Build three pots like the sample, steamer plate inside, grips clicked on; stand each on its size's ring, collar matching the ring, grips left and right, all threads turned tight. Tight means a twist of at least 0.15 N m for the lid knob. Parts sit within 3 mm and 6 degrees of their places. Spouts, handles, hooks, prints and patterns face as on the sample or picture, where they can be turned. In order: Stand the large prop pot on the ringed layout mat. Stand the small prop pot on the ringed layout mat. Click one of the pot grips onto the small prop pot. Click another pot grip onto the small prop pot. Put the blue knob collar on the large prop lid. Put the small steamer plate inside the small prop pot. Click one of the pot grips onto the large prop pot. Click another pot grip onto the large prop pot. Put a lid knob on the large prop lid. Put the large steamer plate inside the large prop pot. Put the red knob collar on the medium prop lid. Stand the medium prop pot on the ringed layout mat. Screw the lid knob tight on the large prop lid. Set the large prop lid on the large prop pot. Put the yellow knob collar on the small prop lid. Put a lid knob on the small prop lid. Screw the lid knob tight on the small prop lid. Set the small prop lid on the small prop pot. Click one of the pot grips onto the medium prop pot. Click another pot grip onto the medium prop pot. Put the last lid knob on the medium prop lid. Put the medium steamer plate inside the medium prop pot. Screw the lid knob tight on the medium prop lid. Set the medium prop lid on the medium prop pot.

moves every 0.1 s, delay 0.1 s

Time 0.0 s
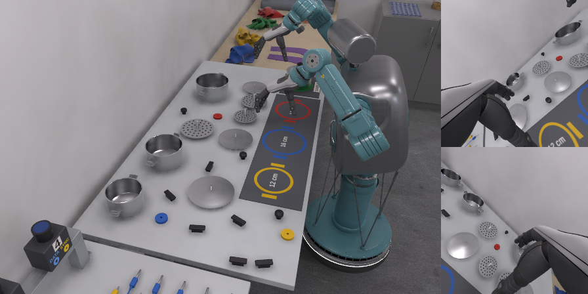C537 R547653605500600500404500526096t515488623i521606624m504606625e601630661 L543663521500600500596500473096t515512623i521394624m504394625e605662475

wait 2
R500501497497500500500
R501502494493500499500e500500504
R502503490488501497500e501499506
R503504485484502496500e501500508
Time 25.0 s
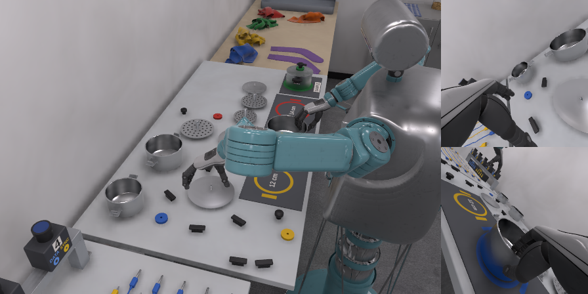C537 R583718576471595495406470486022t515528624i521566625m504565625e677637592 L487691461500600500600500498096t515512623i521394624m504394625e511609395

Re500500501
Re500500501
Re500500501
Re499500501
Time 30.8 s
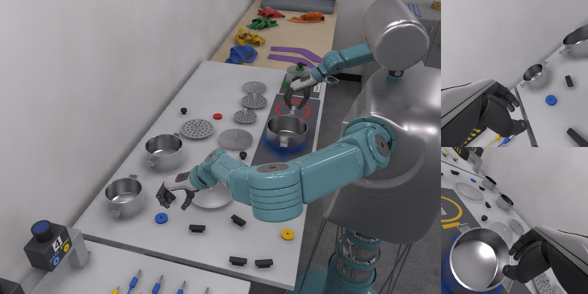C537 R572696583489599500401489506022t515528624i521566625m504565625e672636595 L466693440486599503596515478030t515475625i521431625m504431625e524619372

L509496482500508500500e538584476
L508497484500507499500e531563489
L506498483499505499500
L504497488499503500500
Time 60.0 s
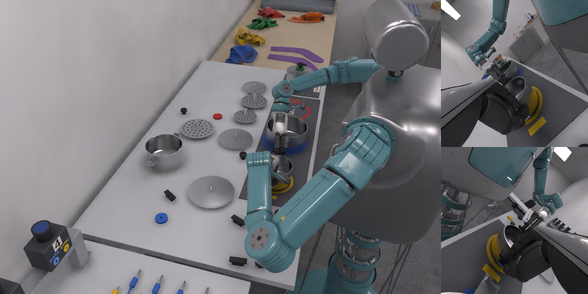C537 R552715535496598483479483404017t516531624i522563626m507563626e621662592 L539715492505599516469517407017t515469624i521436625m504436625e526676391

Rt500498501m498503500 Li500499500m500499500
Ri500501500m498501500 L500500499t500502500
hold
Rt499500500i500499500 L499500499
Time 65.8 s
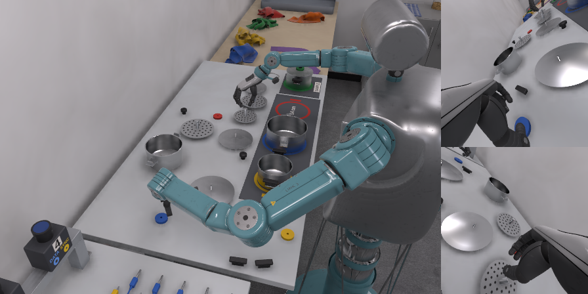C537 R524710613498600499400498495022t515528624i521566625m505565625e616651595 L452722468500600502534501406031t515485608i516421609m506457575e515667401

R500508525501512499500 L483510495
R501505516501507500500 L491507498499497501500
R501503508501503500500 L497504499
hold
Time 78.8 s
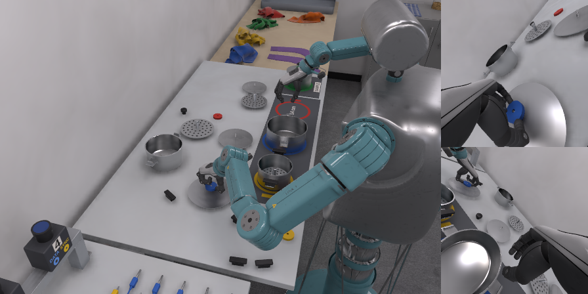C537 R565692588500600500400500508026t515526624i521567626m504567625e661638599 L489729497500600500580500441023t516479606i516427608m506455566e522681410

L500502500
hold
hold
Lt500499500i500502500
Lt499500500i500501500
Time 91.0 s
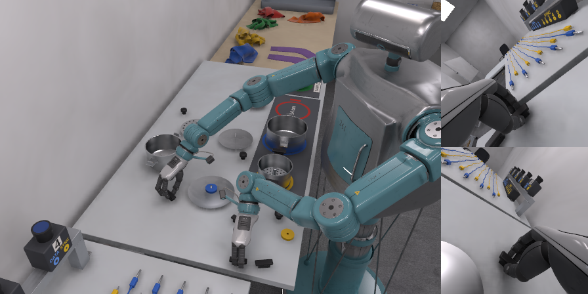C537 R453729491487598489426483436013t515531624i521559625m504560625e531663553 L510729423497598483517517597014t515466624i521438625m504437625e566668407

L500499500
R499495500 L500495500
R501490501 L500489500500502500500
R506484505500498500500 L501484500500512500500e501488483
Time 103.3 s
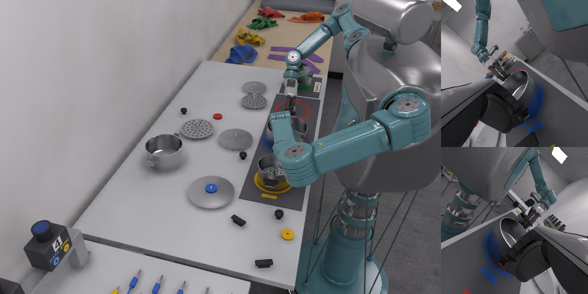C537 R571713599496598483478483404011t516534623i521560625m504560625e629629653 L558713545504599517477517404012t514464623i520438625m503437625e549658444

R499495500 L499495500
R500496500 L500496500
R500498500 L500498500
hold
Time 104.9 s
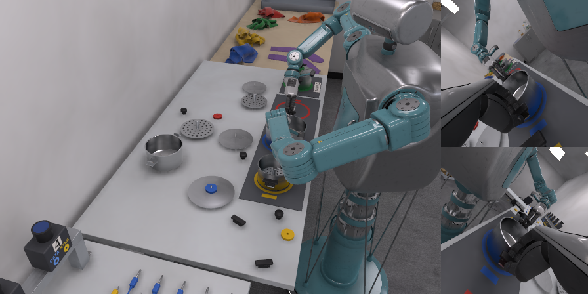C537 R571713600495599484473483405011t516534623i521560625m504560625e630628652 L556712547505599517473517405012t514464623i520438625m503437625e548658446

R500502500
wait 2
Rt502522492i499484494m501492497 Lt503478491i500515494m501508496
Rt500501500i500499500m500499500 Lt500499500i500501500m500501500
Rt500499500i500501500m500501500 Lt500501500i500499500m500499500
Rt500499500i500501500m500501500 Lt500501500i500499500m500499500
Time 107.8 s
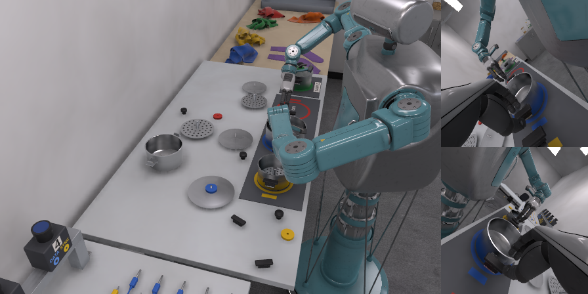C537 R564706600494599485467484407022t515528624i521565626m504566625e631627652 L555706540503599516479516404022t515471624i521435626m504434626e548653441

R448500498502513499500 L493491456497487500500
R446501497503513499500 L493493455497487500500
R446503497503513499500 L493495455497487500500
R446504497502514499500 L492497454497487500500
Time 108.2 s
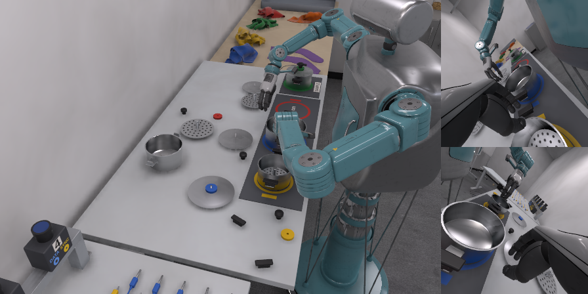C537 R542706599494599489450488414022t515528624i521565626m504566625e618635653 L552702522500599512497512401022t515471624i521435626m504434626e553649423

R446504497502514499500 L492499454497487500500
R446504497503513499500e460514489 L493500454497487499500e528490463
R446504498503513499500 L493502454497487499500e529489467
R445505498503514499500 L492504454497487499500
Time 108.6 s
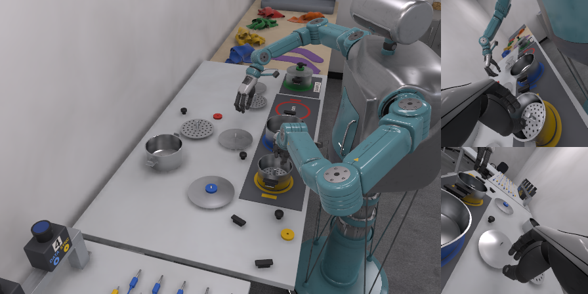C537 R520708598495600493434492425022t515528624i521565626m504566625e601643649 L549701502499600508517508402022t515471624i521435626m504434626e564645406

R446506498502514499500 L492505454497487499500
R446506498502513499500 L492508455497487499500
R446506498502513499500 L492512456497487499500
R446506498502513498500 L493517458497487499500
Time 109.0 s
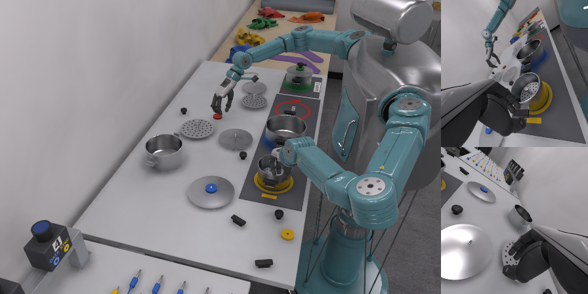C537 R497710597497600496421495439022t515528624i521565626m504566625e584648640 L545704483498600504535505407022t515471624i521435626m504434626e578642394

R447506498502513498500 L493521462497487499500
R452506499503512499500e462501462 L495525472497489499500
R459505499502510499500 L497525482498491499500
R470503500502507500500 L499519492499494499500
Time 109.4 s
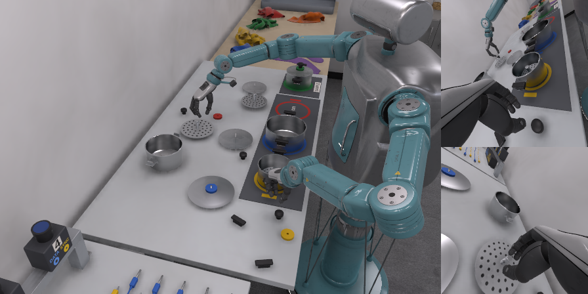C537 R476713596500600499411499454022t515528624i521565626m504566625e567651625 L543713469500600500551500414022t515471624i521435626m504434626e588643388

R482503500501505500500 L500512497499496500500
R492501501 L500506500
hold
hold
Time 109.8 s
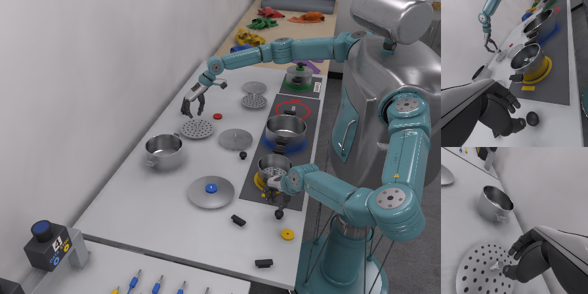C537 R469713596500600500408500460022t515528624i521565626m504566625e560651616 L543718467500600499555499417022t515471624i521435626m504434626e589645388

hold
R502505499t500497500i500503500m500503501 L504504500t501506501i500495500m500495500
R505511499501500500500 L507510501501500500500t501509501i500491500m500491500
R505517499m500502500 L507517501t500508500
R504520499 L505520500
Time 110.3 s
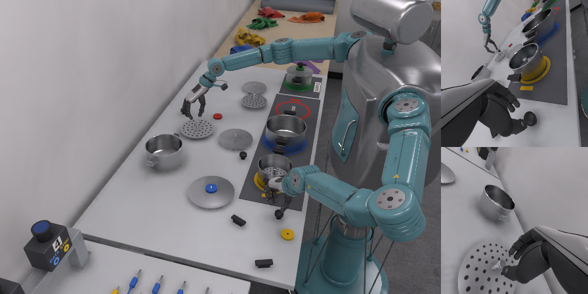C537 R470715596500600500409500460026t515526624i521568626m504568626e561652616 L544720468500600500555500417031t515476625i521430626m504430626e589645388

R502519499 L503519500
R500514500 L501515500
R500508500 L501508500
hold
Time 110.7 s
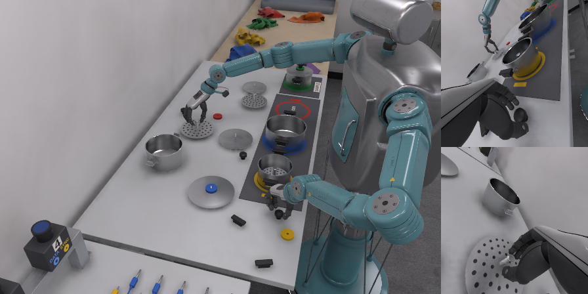C537 R471723595500600501409500460028t515525624i521568626m504568625e561656615 L545727468500600500555500417040t515480624i521426626m504426626e589649389

L500500500
hold
Rt500503500i500496500m500497500 Lt500496500i500504500m500504500
Rt500506500i500494500m500495500 Lt500494500i500506500m500506500
Ri500493500 Lt500494500i500506500m500506500
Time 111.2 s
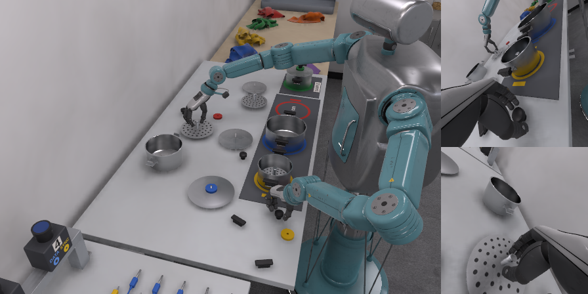C537 R471724595500600501409500460026t515526624i521567626m504567625e561656614 L546728468500600500555500417038t515480624i521427626m504426626e589649389

Rt500505500i500493499m500495500 Lt500495500i500506500m500506500
Rt500504500i500493499m500495500 Lt500496500i500506500m500506500
Rt500504500i500494500m500495500 Lt500496500i500506500m500506500
Rt500499500i499500500m500495500 Lt500499499i500502499m500501499
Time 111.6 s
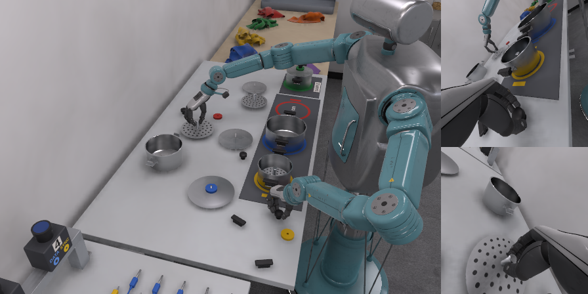C537 R471723596500600501409500460013t515532624i522559625m504561625e561656614 L546728468500600500555500417025t515474625i521434626m504434626e589649389

Rm500495500 Lt501491498i499505498m500502498
Rt500500499i500501499m500495500 Lt501484496i499509497m500504498
Rm500495500 Lt502480495i499512497m500506498
Rt500505499i500497499m500500499 Li500512496
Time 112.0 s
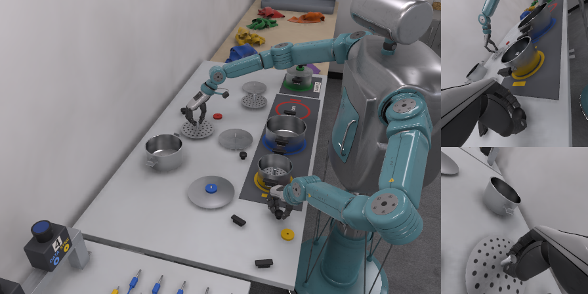C537 R471723596500600501409500460010t515531624i521559625m504555625e561656614 L545728468500600500555500417022t515473624i521436625m504435625e589649389

Rt501511497i499493498m500499498 Lt501484496i500511497
Rt502517495i499489497m500497498 Lt501488496i499509497m501505498
Rt502517494i499488495 Lt501487496
Ri499487495
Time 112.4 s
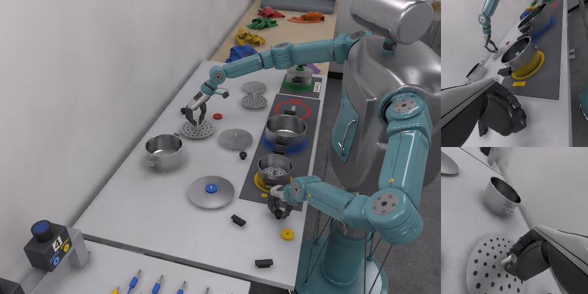C537 R471724596500600501409500460005t515535624i521559625m504552624e561656614 L545728468500600500555500417022t515472624i521436625m504436625e589649389

Rt503515495i499486495m500498499
hold
hold
hold
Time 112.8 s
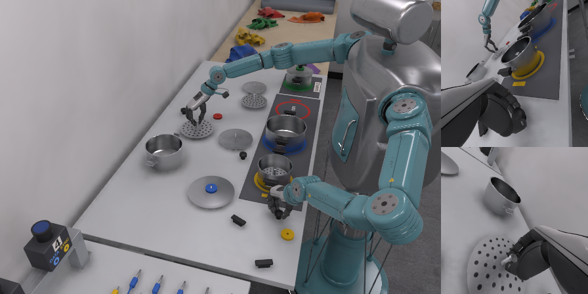C537 R471723596500600501409500460003t514536623i520558625m504549623e561656614 L546728468500600500555500417022t515473624i521436625m504436625e589649389

R500495500 L500494500
R501489499 L499488499500499500500
R505480498500497500500 L497483497500492500500
R512474495500492500500 L495481496500485500500
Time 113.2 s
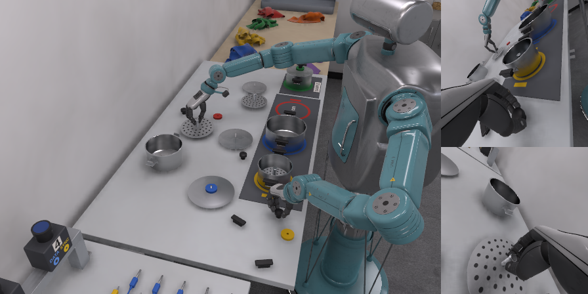C537 R471721595500600501409500460002t514536623i520559626m504549623e561655615 L545726468500600500556500417022t515473624i521436625m504436625e589648389

R524471492500488500500e516484528 L493480494500481500500
R535473488500486500500e521484533 L491481492500481500500
R542477486500486500500e525487532 L490482491500481500500e502493498
R546481485500485499500e525490528 L489482490500481500500
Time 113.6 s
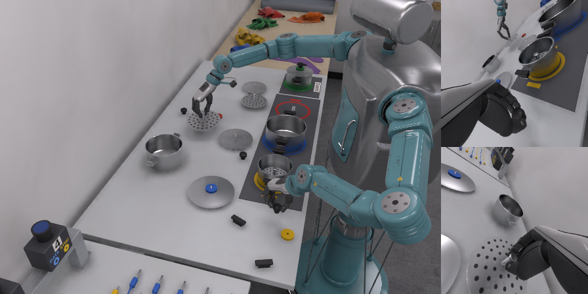C537 R480710592499600501416500446002t514536623i520559626m504549623e567649626 L543718465500600500574500433022t515473624i521436625m504436625e592646387

R547483484499485499500e524491524 L488482490500481500500
R548485484499485499500t504515495i500485494m501500500 L489484490500481500500
R548486485500484499500 L489484490500481500500
R549488485500484499500 L489483490500481500500
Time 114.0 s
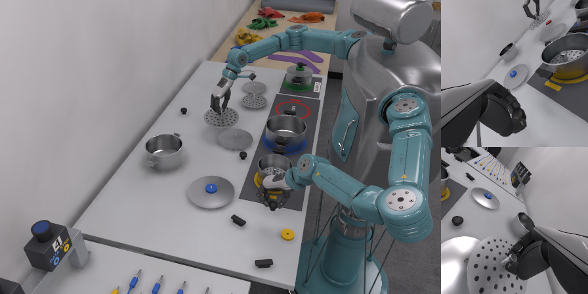C537 R500703586499600501429500430002t514536623i521559626m504549623e578645637 L538710461500600501590500456022t515473624i521436625m504436625e593644387

R549490485499485499500 L488484490499481500500
R549490486499485499500 L488484490499481500500
R549491487500484499500t505514495 L488484490500481500500
R550491487500484499500 L488484490500481500500
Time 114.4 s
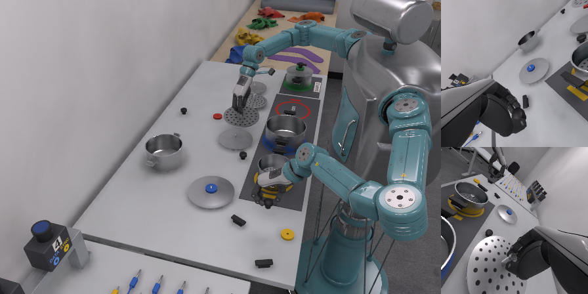C537 R520698580499600501446500416002t514537623i522558626m505549623e588643644 L533703457500600500599500483022t515473624i521436625m504436625e591643388

R551492488500485499500 L488485489500481500500
R551493490500485499500e522490510 L488484490499481500500
R551495492499485499500t506514495 L488485490499481500500
R549496494499485499500 L487484490500481500500
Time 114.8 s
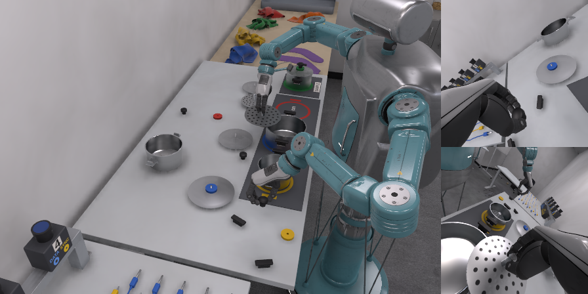C537 R541695575499600502466501406002t514537623i522558626m505549623e598640648 L528697452500600500599500511022t515473624i521436625m504436625e586643389

R544500497500486499500 L488485489500481500500
R536503499500489499500 L488485490500482500500e486496508
R524506500500492499500 L490488491499485500500e488495506
R512507501500495500500 L493491494499489500500
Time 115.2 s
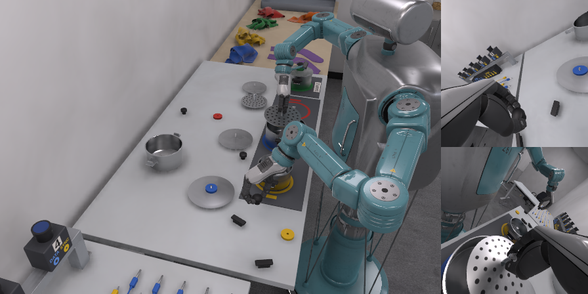C537 R560694573499600501485501401002t514537623i522558626m505549623e607637651 L523690448500600501593499538022t515473624i521436625m504436625e581642392

R504505501 L497496497500494500500
R501502500
R501500500500500499500t507514495i498484493
R500500500
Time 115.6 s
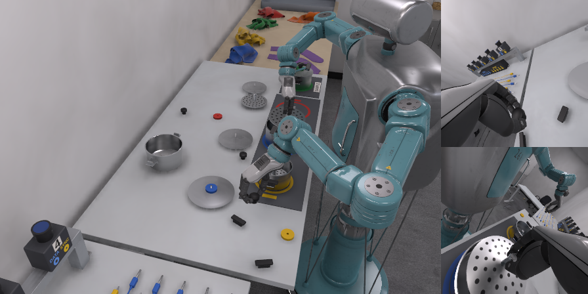C537 R563696574499600501489501401002t514537623i522558626m505549623e609637651 L521688446500600500588500547022t515473624i521436625m504436625e579641393

hold
hold
hold
R499505500497500500500 Lt500486497i500509498m500504499
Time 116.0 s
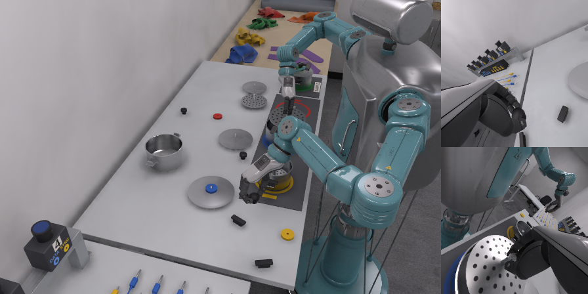C537 R563696574500600501489501401002t516536624i523558625m505549623e608637651 L521688446500600500588500547022t515473624i521436625m504436625e579641393

R499513500495500501500
R499524501495500501500
R499533501
R500538500
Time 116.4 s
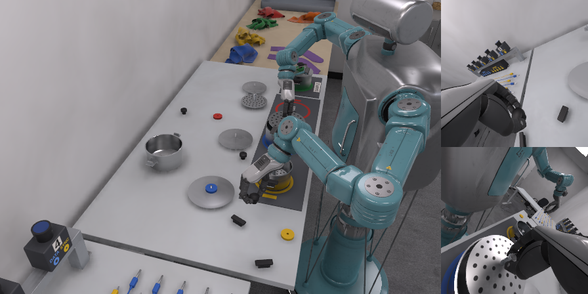C537 R563702573499600496489496401002t516536624i523558625m505549623e609639651 L521688446500600500588500547022t515472624i521436626m504435626e579641393

R500537500
R500531500
R500523500
R500516500
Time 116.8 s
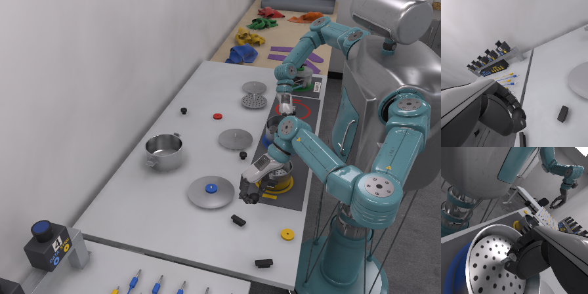C537 R563717574499600495489495401002t516536624i523558625m505549623e606644650 L521688446500600500588500547022t515472625i521436626m504435626e579641393

R500511500
R501506500
hold
hold
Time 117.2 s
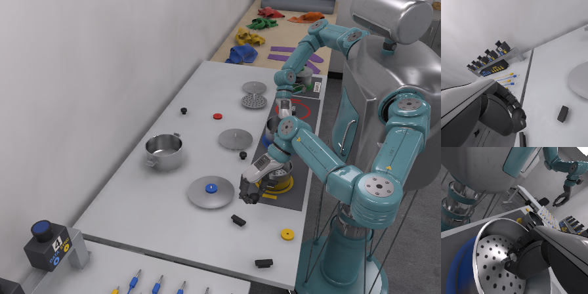C537 R563722573499600495489495401002t516536624i523558625m505549623e605646650 L521688446500600500588500547022t515472625i521436626m504435626e579641393

R500501500t503507498i498492497
Rt499500500i500499500
Rt500499500i500501500m500501500
Rt501499500i501501500m500502500
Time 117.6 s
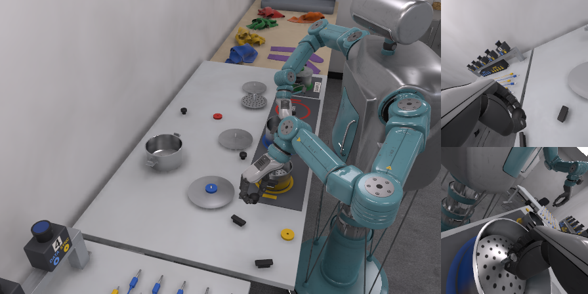C537 R563722573499600495489495401004t515535624i522559626m505549623e605646650 L521688446500600500588500547022t515472625i521436626m504435626e579641393

Rt501498500i500502500m500503501
Rt501497500i500502500m500504501
Rt500491500i499508499m500513501
Rt500493500i499506499m500514501
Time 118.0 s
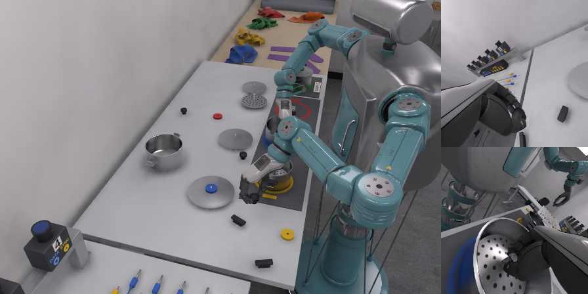C537 R563722573499600495489495401011t516532624i523562626m505553623e605646650 L521688446500600500588500547022t515472625i521436626m504435626e579641393

Rt499496500i499504500
Rm499505501
hold
hold
R500496500 Lt502487496
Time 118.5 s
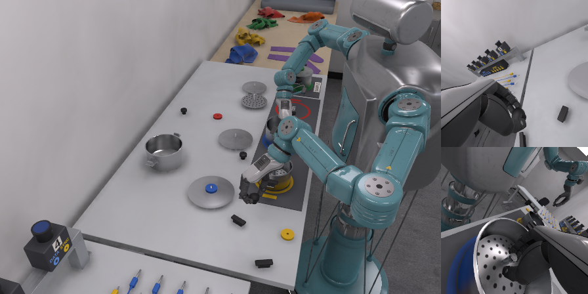C537 R563722573499600495489495401025t515526624i522567625m504566625e605646650 L521688446500600500588500547022t515472625i521436626m504435626e579641393

R500491500
R500483500
R500476500
R500472500
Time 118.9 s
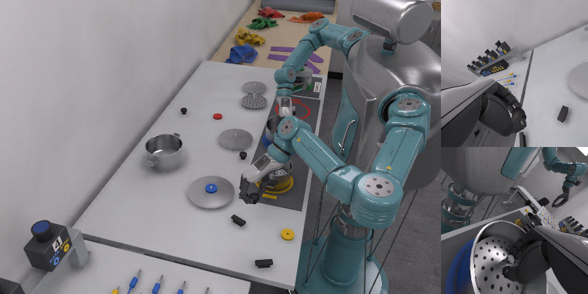C537 R563718573499600495489495401026t515526624i522567625m504567625e606644650 L521688446500600500588500547022t515472624i521436626m504435626e579641393

R500473500
R500480500
R499487500499500500500
R500494500
